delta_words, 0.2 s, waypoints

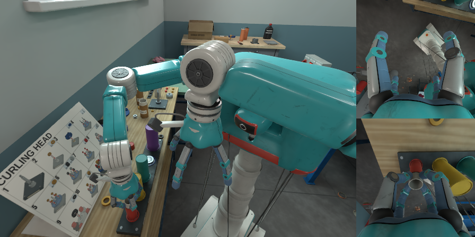R -148 554 329, 0 100 1, 78 -1 63, 24, tips 0 -17 123, 18 0 123, 0 19 123, -19 0 123. L 49 307 276, 0 100 0, -76 0 65, 126, tips 0 73 123, 73 0 123, 0 -73 123, -73 0 123. Base. Camera 663, 1 57 82, 100 -2 0

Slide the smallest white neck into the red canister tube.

R right 0 tipaway 0 open 5t500497500i503500500m500503500r497500500 L right 0 tipaway 0
